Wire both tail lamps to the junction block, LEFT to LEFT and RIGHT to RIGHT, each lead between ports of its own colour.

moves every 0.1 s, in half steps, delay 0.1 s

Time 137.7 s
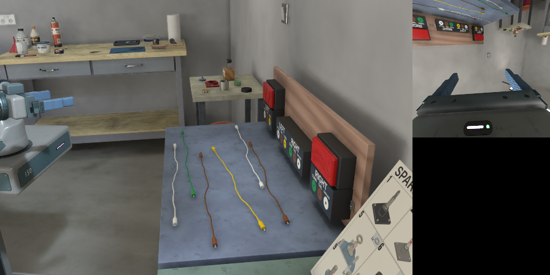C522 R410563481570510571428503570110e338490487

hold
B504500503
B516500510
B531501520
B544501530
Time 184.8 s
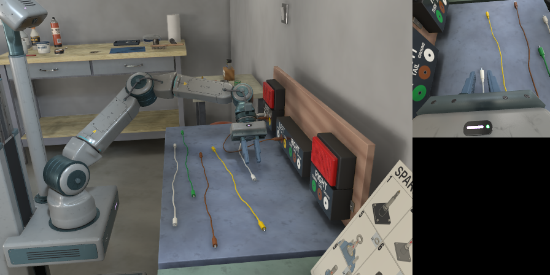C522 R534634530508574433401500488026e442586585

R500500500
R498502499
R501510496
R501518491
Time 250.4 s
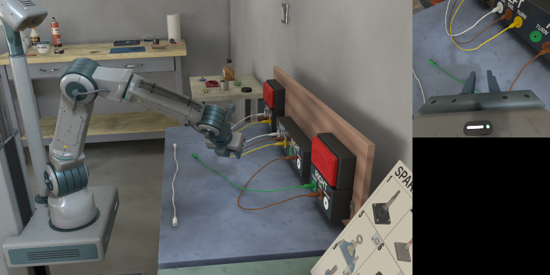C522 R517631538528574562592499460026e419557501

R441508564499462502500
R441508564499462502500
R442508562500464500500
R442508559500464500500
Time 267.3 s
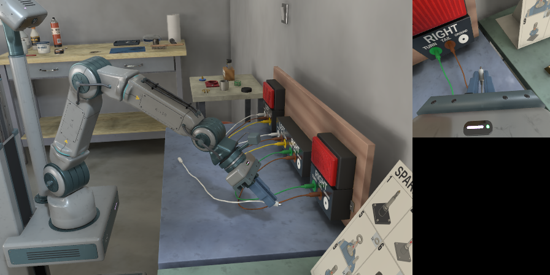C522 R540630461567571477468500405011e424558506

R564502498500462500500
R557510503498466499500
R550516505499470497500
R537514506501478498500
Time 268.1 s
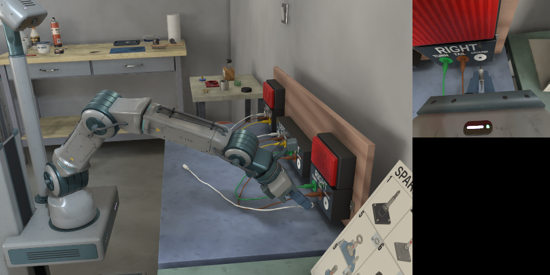C522 R560632461571570504506500400011e435575485

hold
hold
hold
R504498501
R510496500
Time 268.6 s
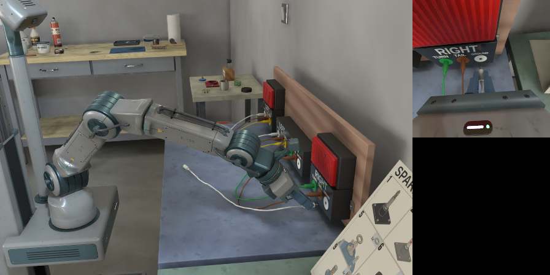C522 R560632461571570505507500400011e436576485

R514496500
R519496501
R519498501
R516500501
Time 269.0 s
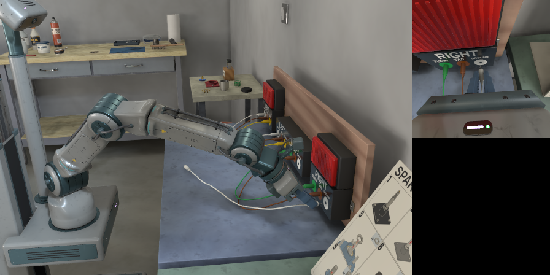C522 R563631461571570505507500400011e439578485

R516498501
R518500503499500497500
R520500502501500496500
R525500503502500494500
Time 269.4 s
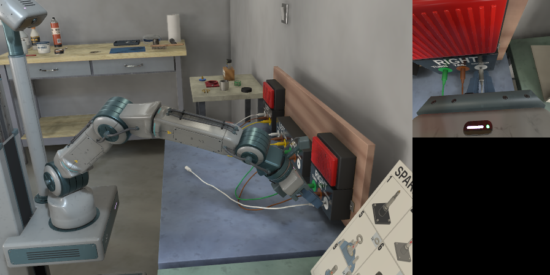C522 R566631461571570505507500400011e442580486

R528500502
R529500503497502493500
R529500503
R524500504500502493500
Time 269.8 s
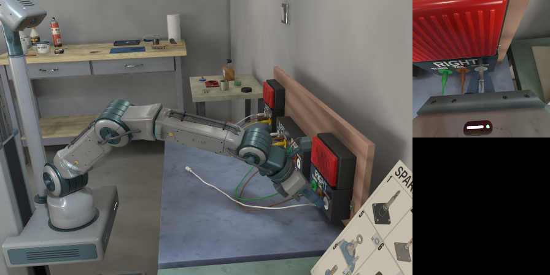C522 R567631461571570505507500400011e443582486

hold
hold
R513500502499500497500
R504500498500500500500
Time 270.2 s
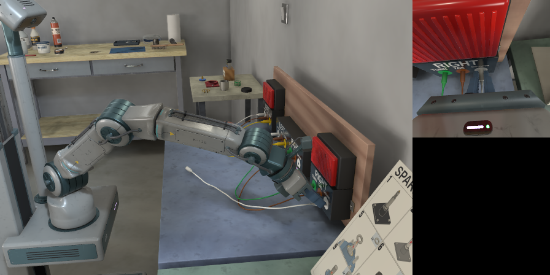C522 R568631461571570505507500400011e443582486

R501500498
R498500499
R498500499
R499500502500500500500
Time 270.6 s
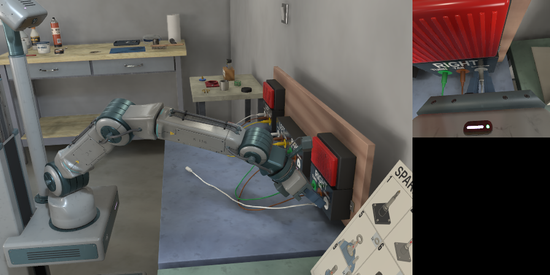C522 R568631461571570505507500400011e443581486

R498500499
hold
R497500498500500500515
R499500497
hold
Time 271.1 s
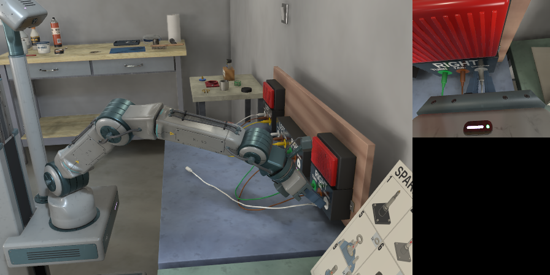C522 R567631461571570505507500400025e443581486

R502498501
hold
R502500504
hold
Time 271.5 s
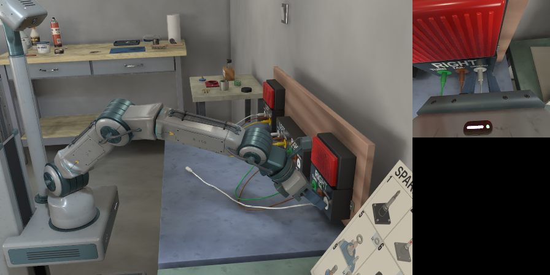C522 R568631461571570505507500400026e443581486

hold
hold
R493490500500496500500
R486480503500492500500
R473472511500486500500
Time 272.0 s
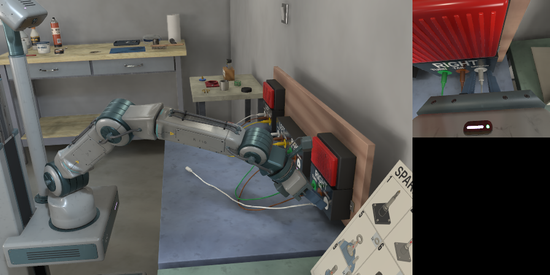C522 R567631461571570506508500400026e442581486

R461474524500478500500
R450484541500470500500
R444496556499464502500
R442504562499462502500
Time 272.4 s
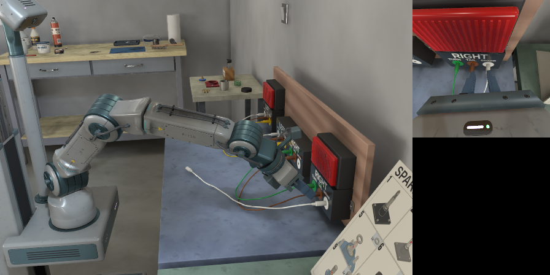C522 R559626466569570516523500403026e435576483

R441506564502462501500
R441508564502462501500
R440508565499460502500
R440508565499460502500
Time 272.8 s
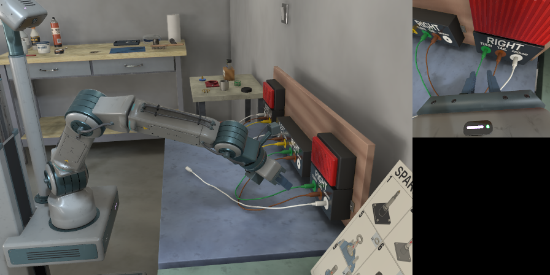C522 R547627480561571535549500413026e426573480

R438508564501460503500
R438508562501460503500
R438506562500462500500
R438508562500462500500
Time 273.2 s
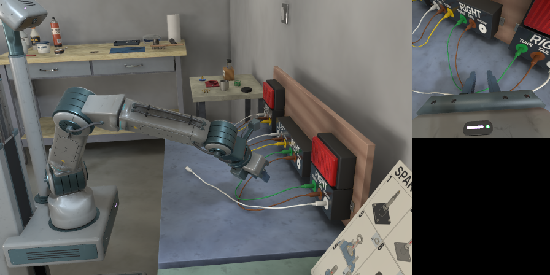C522 R534629494548572550573500431026e420571478

R438508562499460502500
R439508560499460502500
R439506560499462502500
R436506560499462502500
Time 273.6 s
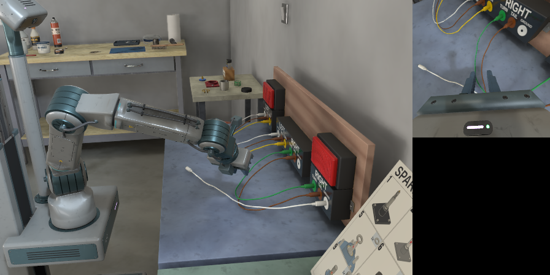C522 R520630507531572561589499455026e416569477

R436508560499460502500
R437508559499460502500
R437508559499462502500
R437506559500462500500
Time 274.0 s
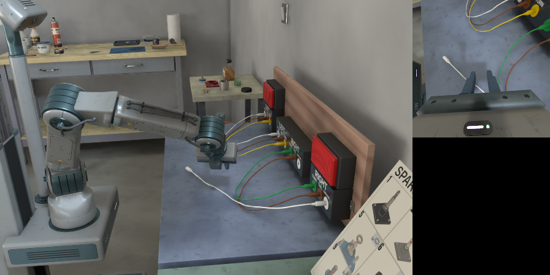C522 R507632521512573567599500483026e414568478

R437506556500462500500
R438506554499460502500
R440506555499460502500
R445506552500462500500
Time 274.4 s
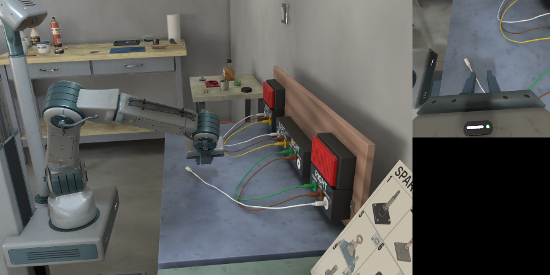C522 R493633533492574567599500512026e414567479

R454506541500462500500
R472504527500464500500
R488502514500466500500
R497500505500474500500
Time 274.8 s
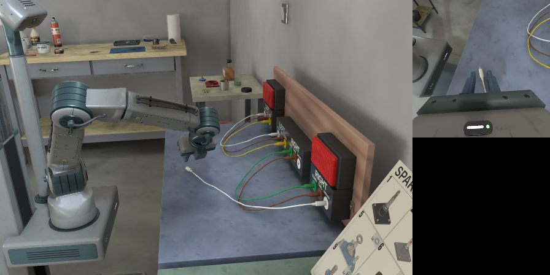C522 R483635542474574562592500540026e418568480

R502500501499484502500
R502500501500492500500
R500500500
R500498500500500500500
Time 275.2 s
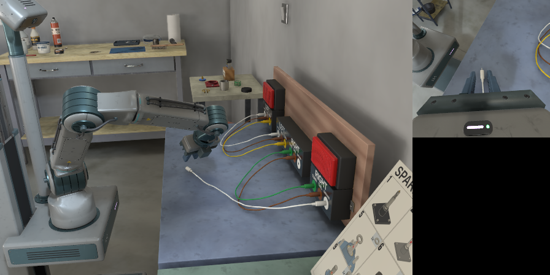C522 R483635543465574557585500552026e423571480

hold
R500502500
R498510503
R495520507
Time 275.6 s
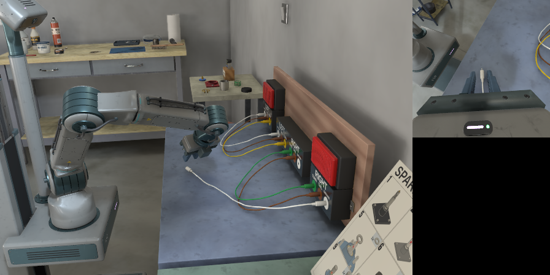C522 R483635543465574557585500552026e423571480

R495532511500502500500
R494540513
R494538508
R497530505
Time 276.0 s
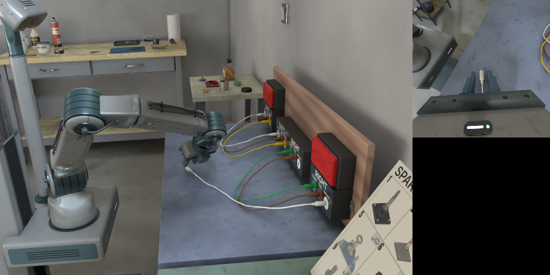C522 R482641545465574558586500551026e424572479

R498520503
R499512502
hold
R502500501500502500500
